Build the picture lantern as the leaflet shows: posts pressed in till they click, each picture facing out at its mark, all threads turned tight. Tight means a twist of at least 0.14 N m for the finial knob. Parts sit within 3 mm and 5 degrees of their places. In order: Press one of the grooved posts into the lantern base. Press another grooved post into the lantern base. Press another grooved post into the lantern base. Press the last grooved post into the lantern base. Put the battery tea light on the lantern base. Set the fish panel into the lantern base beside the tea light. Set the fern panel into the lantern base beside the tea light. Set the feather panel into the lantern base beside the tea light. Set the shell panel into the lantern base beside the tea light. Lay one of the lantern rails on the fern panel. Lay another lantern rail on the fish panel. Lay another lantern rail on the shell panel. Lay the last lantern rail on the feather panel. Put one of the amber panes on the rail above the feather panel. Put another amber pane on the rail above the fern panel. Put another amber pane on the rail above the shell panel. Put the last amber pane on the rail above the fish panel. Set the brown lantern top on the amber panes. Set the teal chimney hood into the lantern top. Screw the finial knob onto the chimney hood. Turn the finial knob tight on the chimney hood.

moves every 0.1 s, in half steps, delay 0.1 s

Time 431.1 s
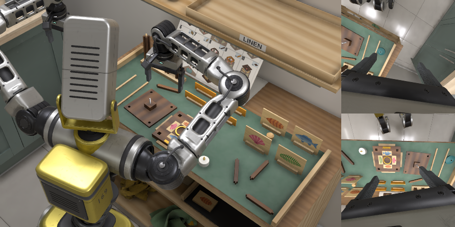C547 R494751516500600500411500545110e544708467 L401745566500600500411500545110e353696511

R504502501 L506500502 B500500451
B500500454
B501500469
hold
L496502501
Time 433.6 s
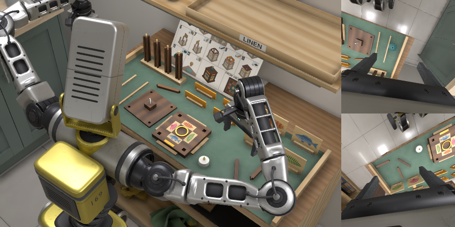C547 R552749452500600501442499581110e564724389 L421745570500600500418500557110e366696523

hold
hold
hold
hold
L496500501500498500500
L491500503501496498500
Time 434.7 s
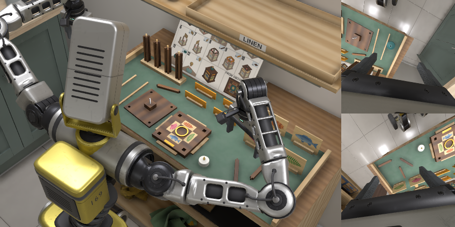C547 R553748451500600500443500582110e564725387 L416745572506600502413504549110e362698521

L466508508500478487500e463528486
L466512508501478485500e461532485
L468518508499478483500e459538484
L472522508498478480500e461544485
L479526506497478478500e464550488
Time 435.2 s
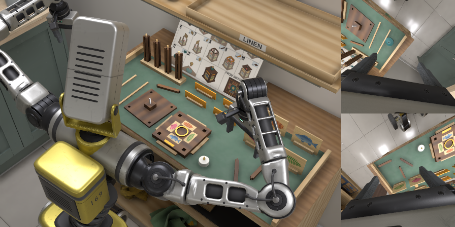C547 R553748451500600500443500582110e564725387 L407749574520598504406517531110e351706517

L490530505495478477500
L501534504493480477500
L513536504493482477500
L528538503493486477500e491566510
L542538501491490476500e498566514
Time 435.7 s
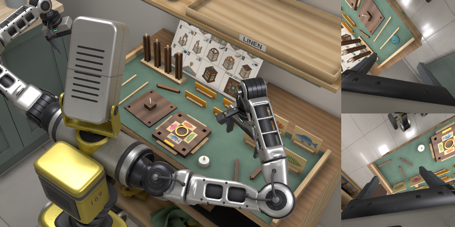C547 R553748451500600500443500582110e564725387 L407757575540592505409539511110e343722516

L554540501490494478500e507568523
L563542500492498485500e516568528
Re499498502 L571542500495502490500e529562535
L580540499496508492500e537552540
L590534496499512496500e547546543
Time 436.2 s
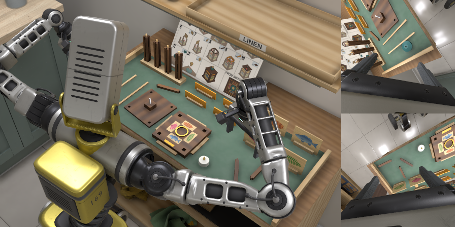C547 R553748451500600500443500582110e564725387 L424769575554584500416554506110e347740522

L598526490503514499500e555534545
L602516485506516500500e557518544
L603506481510516501500e562510543
L604500479513518504500e568502543
L600494476515518505500e570488542
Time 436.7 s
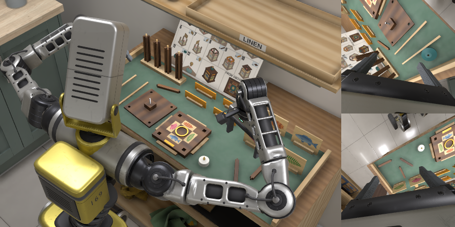C547 R553748451500600500443500582110e564725387 L451774571553585496418553521110e362748535

Re499496497 L592488476519518506500e568482535
L584484475520518509500e566476530
L578482475522516509500e567466526
L571482477525516508500e556458521
L562480478525514508500e553456518
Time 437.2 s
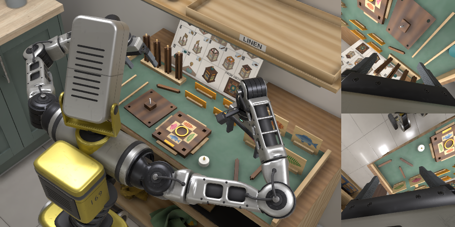C547 R553748451500600500443500582110e563724387 L475770565546589504419540543110e381743544

L552480483524512510500e551456511
L544478487525510508500e546458507
L534482492525510508500e539456502
L523484499526508511500e532460500
L513486506526506511500e521468499
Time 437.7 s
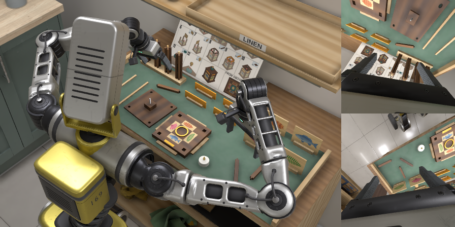C547 R553748451500600500443500582110e563725387 L487765561539590521422521559110e394731547

L504488512524506510500e511474497
L499490515522506509500e509476497
L496492513518504508500
L497494509511502504500
L498498506506500502500
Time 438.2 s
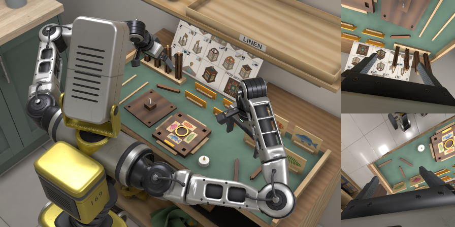C547 R553748451500600500443500582110e563725387 L488762565533587537424501565110e398724546

hold
hold
L511518510500502500460
L523542525500502500460
L536568539500500500460
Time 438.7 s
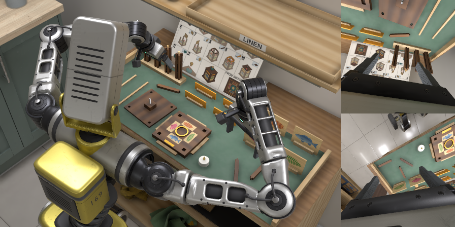C547 R553748451500600500443500582110e563725387 L489764566533587538424500566087e399724547

L544580546500500500470
L544580544e544534502
L537568540e542524499
L526548530
R500500500 L517530518
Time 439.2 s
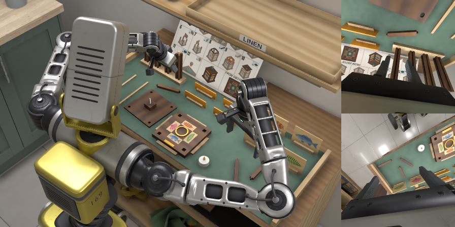C547 R553748451500600500443500582110e563725387 L500784578532587538424500565042e410732547

L510516509
hold
hold
hold
hold
L511506512
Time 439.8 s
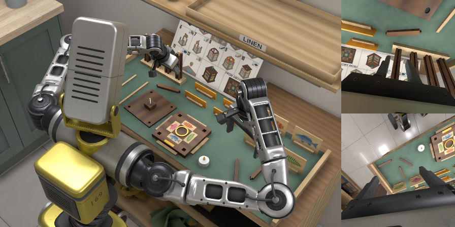C547 R553748451500600500443500582110e563725387 L501787579533587538424500566042e412735547

L521514526498498499500
L529516533
L530512535
L526508530
L518506521503500499488
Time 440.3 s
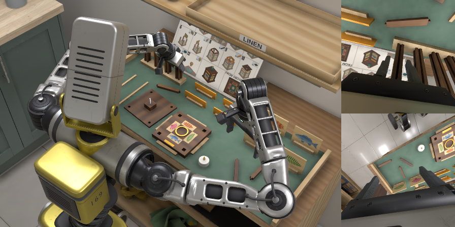C547 R553748451500600500443500582110e563725387 L508790587532587537424500565042e420737546

L509504511
L503500503500500500500
hold
L500500500500500500470
hold
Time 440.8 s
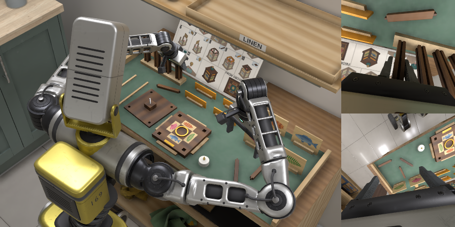C547 R553748451500600500443500582110e563725387 L510790589533587538424500565021e423738545

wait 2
L499498502
L499484502
L501468498
L501464484
L503470465
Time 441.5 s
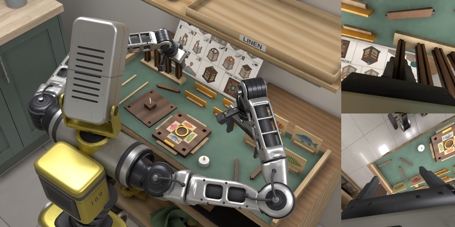C547 R553748451500600500443500582110e563725387 L509787589533587538424500565022e423737545

L505472434499500502500e491474501
L508474404e494470500
L514480387
L519488380
L525494378
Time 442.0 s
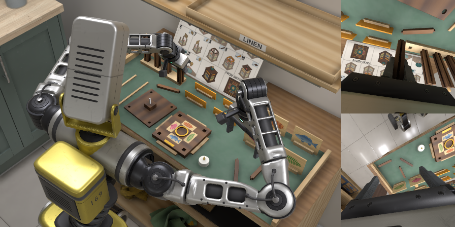C547 R553748451500600500443500582110e563725387 L511780569532587538424500565022e422731545

L531502380
L535504381e556492478
L535506381e562488472
L534506383e566492467
L534508385e568496461
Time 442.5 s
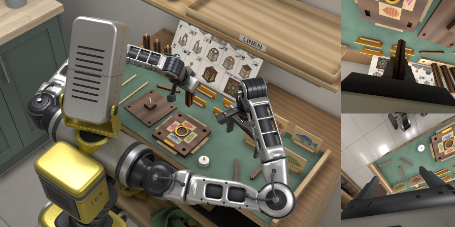C547 R553748451500600500443500582110e563725387 L520780536532587538424500565022e434728540

L529508398
L524508413501502498500
L518506439
L511504459
L506502481
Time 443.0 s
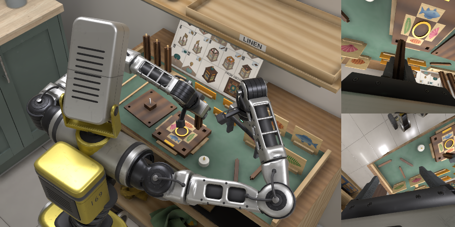C547 R553748451500600500443500582110e563725387 L527782511533586538424500565022e449728531

hold
hold
hold
hold
L510502514
L521504526
